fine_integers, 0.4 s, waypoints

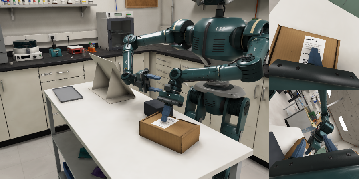R 392 -102 202, -11 99 0, 22 2 97, 60. L 500 25 90, 51 4 -86, 6 -100 -1, 0. Base. Camera 1242 634 555, -65 -69 -32, -73 69 -3
39221,-10151,20208,-1200,-20646,-20406,5958,49990,2450,8964,-30055,-939,-8219,0,0,0,0

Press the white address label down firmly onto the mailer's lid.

39280,-10142,20176,-1059,-20652,-20458,6018,46612,2276,8959,-30098,-920,-8057,0,19,-4,0
